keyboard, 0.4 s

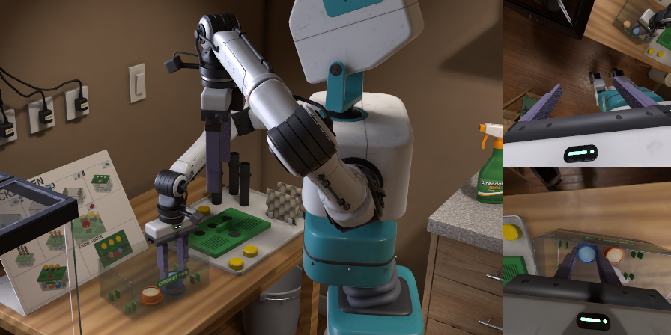R -177 1019 1643, 1 100 0, -74 1 -68, 45. L -49 563 1281, 0 100 0, 9 0 100, 128. Base. Camera 1063, 1 40 92, 100 -2 0

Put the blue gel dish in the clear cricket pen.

R> f14 z10
